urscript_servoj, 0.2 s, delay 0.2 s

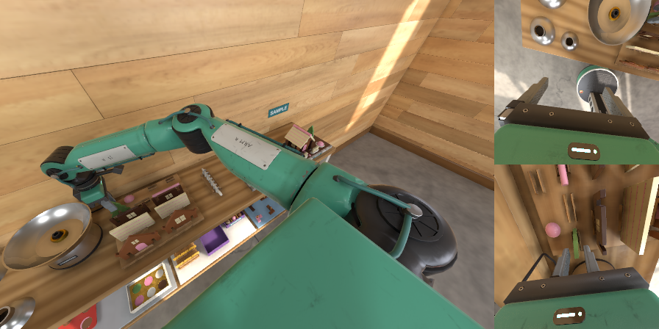R joints 91 -7 -106 55 -80 77 -27, 663 129 77, 0 0 -100, -100 3 0, 28. L joints 104 73 -80 119 -74 108 -130, 449 374 315, 0 0 -100, 0 -100 0, 110. Torso joints 607. Base. Camera 118 -48 600, 54 -44 -71, -63 -78 0
servoj([1.5845, -0.1284, -1.8550, 0.9515, -1.3902, 1.3406, -0.4794]) # right
rq_move(191) # right
servoj([1.8234, 1.2668, -1.4015, 2.0804, -1.2939, 1.8873, -2.2766]) # left
rq_move(0) # left
set_torso([0.607])
set_base([0.000, 0.000, 0.0000])

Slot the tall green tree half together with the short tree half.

servoj([1.5848, -0.1312, -1.8542, 0.9453, -1.3885, 1.3440, -0.4829]) # right
rq_move(246) # right
set_base([0.000, 0.000, -0.0001])
